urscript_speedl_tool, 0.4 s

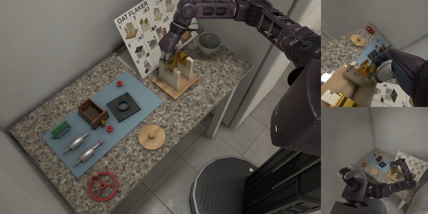R 41 810 692, 1 100 0, -69 1 -73, 19, tips 13 25 104, 20 56 105, 5 56 105, -8 36 47, -18 35 43. Base. Camera 1001, 0 87 50, 100 0 0

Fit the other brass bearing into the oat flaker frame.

speedl(in_tool([0.000, 0.000, 0.013, 0.00, 0.00, 0.00]), a=5)
rq_move(243)
set_thumb([0.000, 0.000, 0.000])
set_index([0.000, 0.000, 0.000])
set_middle([0.000, 0.000, 0.000])
set_ring([0.000, 0.000, 0.000])
set_little([0.000, 0.000, 0.000])
set_base([0.000, 0.000, 0.000])
